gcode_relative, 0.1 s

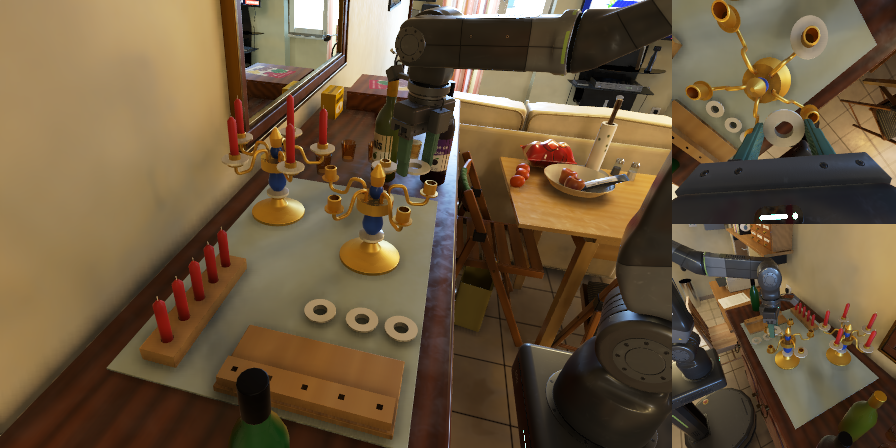R 428 -214 238, 2 -3 -100, -60 -80 2, 57. Base. Camera 408 521 563, 18 -82 -54, -97 -25 4

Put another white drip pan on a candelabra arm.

G91 G1 X0.4 Y20.3 Z-1.2 A0.0 B0.0 C0.0 S53.7
